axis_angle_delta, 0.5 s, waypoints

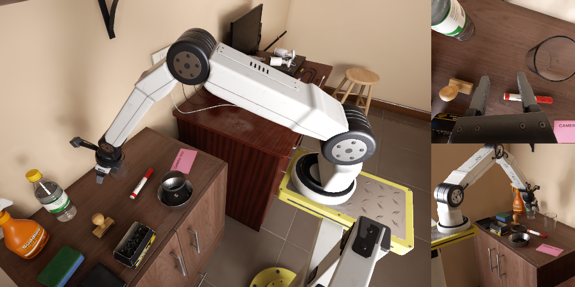R 701 197 122, 46 15 -88, 39 -92 5, 42. Camera 152 409 701, 37 -62 -69, -86 -51 0

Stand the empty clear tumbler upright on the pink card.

position: 2.8 -4.4 -1.2; rotation: 0.00 0.00 -1.00 4.7
